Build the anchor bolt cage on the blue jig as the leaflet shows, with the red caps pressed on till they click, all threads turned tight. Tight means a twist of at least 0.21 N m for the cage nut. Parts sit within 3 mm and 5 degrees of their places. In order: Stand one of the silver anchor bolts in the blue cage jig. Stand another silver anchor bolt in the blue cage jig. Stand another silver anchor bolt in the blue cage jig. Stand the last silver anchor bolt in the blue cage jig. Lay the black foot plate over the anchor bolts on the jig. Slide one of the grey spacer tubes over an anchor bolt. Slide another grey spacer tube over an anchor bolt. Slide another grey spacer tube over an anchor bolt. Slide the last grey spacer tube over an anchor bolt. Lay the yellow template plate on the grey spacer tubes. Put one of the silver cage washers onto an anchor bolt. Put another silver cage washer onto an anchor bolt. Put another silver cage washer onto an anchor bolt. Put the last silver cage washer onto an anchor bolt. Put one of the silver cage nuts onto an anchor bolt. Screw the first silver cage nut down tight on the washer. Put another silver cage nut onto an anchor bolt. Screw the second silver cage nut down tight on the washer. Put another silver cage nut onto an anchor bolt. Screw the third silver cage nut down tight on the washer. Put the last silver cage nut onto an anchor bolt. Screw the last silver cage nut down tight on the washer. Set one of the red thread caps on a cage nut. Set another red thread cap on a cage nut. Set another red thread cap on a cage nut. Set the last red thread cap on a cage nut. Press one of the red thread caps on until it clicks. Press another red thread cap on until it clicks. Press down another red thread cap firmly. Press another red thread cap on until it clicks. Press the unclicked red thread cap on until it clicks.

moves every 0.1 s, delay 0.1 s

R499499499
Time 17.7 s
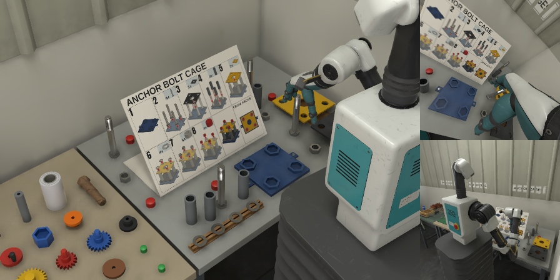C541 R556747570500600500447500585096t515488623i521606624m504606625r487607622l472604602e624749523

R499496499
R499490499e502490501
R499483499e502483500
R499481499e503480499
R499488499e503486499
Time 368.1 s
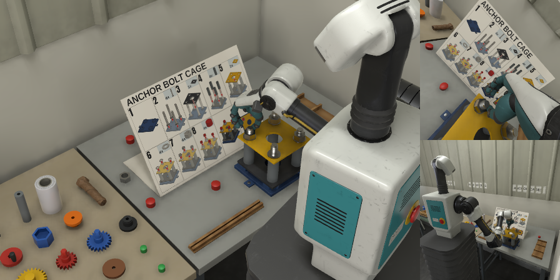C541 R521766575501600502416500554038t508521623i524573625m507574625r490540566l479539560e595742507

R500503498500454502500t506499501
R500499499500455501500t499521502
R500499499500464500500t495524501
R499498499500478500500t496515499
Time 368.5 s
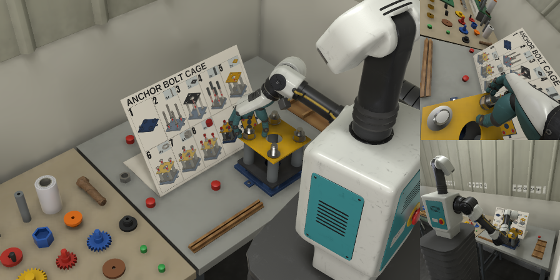C541 R522768573500600501400500493046t518513625i524573625m507574625r490540566l479539560e599733519

R499498498499491500500t497507499
hold
hold
hold
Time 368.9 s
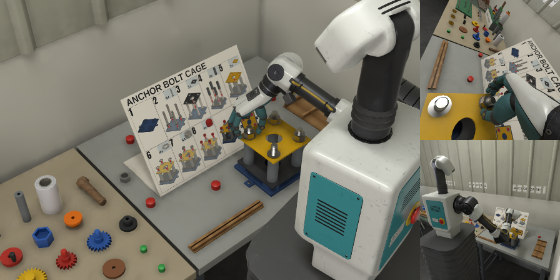C541 R522768573500600500401500485039t515520624i524573625m507574625r490540566l479539560e598732521

R500499499
hold
hold
R500500499t500511500i500495500m500490500
R500501498500503500500
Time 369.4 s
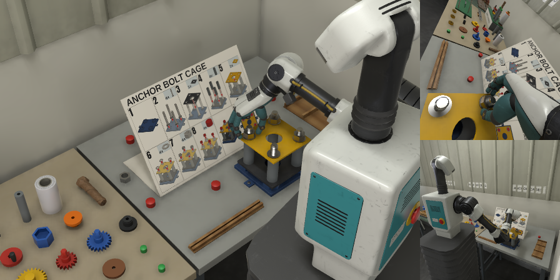C541 R522768573500600500401500485038t515520624i524573625m507573626r490540566l479539560e598732521

R500500498500509501500t500502500i500495500m500494500
R499499499501518501500t500496500i500494500
R499499499501533500500t500503499i500499500m500498499
R499499498500547500500t501520495i499493498m499491496r500500499l500500499
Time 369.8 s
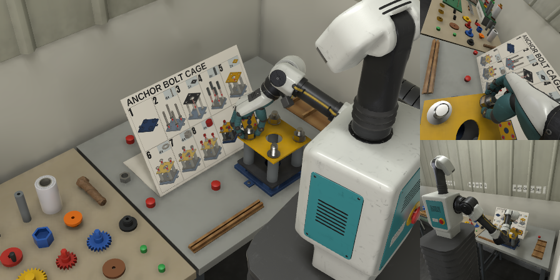C541 R522769573500600500400500501029t515523625i524566626m507566626r490540566l479539560e600733519

R500498498500554500500t503535488i498487495m499484493r500500497l501500497
R500498499500556500500t505541482i497481493m499479490
R499498499501558500500t505538483i497483494m499478490r500500497l501501497
R499498499501560500500t504536484r500500497
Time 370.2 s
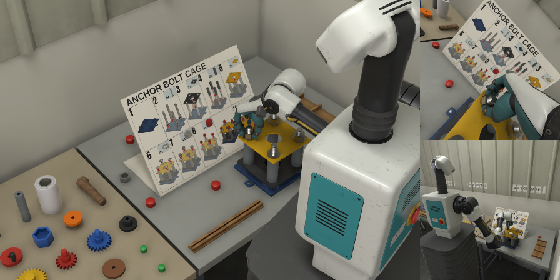C541 R522769573499600500431499573022t515528624i524564625m507567626r490540562l479540556e593745502

R500498499500560499500t503531487i498487495m498481492l500500498
R500498499499562499500t503527490i499488496m499483493r500500497l500500498
R501498499499562499500t502523492i499490497m500484494l500500498
R501498498500563499500t503520493i498492497m500485494r500501497l500501498
